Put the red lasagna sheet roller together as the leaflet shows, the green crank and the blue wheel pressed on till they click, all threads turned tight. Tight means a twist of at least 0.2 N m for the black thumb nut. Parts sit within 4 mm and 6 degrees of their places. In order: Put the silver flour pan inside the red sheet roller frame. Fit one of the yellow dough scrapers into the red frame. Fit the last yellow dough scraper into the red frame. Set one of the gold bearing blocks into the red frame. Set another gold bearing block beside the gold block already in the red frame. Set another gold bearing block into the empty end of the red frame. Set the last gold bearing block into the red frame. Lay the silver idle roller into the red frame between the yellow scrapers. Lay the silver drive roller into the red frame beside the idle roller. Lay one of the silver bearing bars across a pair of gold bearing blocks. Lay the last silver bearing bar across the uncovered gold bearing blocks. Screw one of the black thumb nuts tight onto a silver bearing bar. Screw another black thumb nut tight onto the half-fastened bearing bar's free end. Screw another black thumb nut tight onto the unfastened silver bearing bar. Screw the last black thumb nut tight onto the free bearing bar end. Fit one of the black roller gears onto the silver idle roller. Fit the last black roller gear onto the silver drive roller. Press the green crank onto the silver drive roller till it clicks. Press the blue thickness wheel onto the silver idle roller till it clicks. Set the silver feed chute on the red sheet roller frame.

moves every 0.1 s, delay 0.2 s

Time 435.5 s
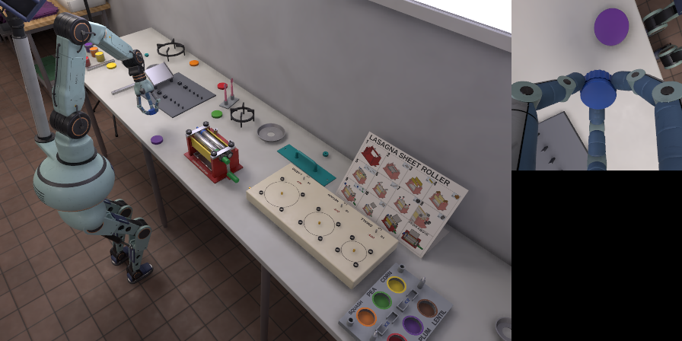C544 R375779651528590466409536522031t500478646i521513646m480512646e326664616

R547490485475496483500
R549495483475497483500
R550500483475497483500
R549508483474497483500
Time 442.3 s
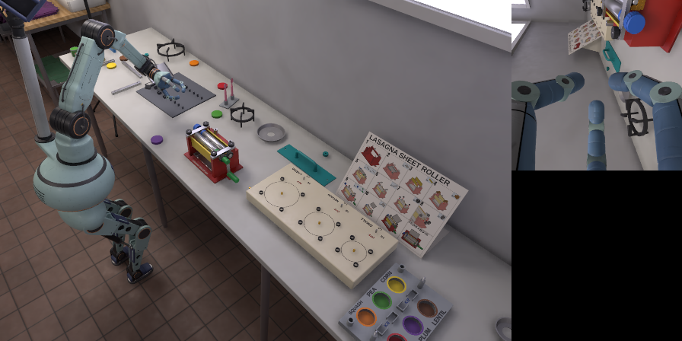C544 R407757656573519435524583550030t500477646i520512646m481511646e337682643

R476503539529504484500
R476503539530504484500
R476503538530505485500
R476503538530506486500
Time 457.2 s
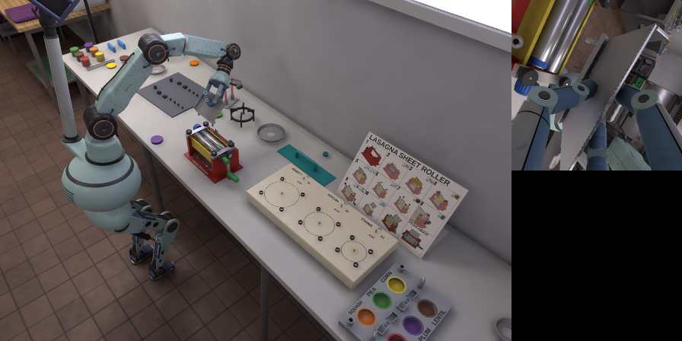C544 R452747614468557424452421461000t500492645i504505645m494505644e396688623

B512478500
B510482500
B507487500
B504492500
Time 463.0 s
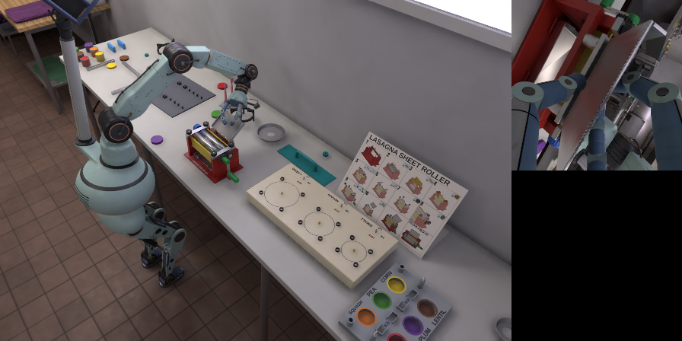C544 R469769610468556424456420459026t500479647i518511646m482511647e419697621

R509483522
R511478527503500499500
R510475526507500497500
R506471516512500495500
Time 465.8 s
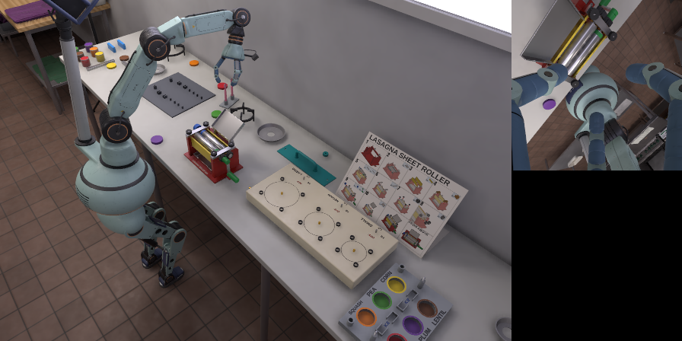C544 R470717612481587454445452432066t500459647i536520646m464521647e402675608

hold
hold
hold
hold
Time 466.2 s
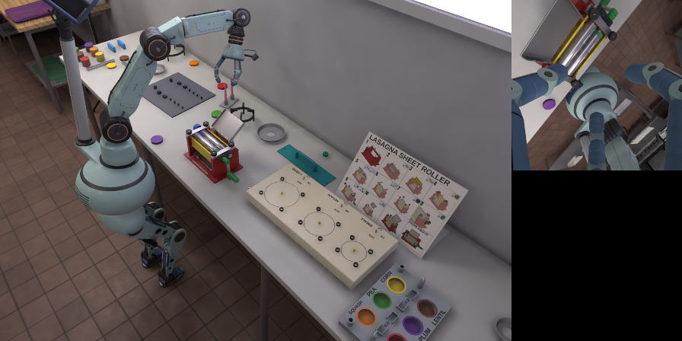C544 R470718612481587454445451432066t500459647i536520646m464521647e402675608

hold
hold
hold
hold
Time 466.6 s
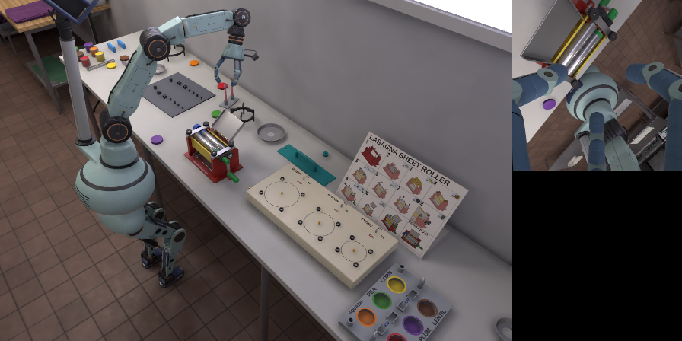C544 R470718612481587454445451432066t500459647i536520646m464521647e402675608

done
